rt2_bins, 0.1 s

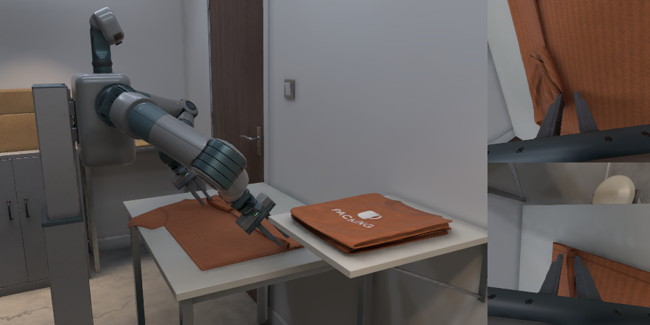R 536 -362 841, 68 0 -74, -74 0 -68, 24. L 445 143 844, 55 0 -83, -83 -1 -55, 24. Base. Camera -120 -1531 1411, 40 89 -23, 91 -41 -1

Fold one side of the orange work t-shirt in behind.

0 119 127 135 128 138 128 195 124 128 134 128 136 130 198 128 128 128
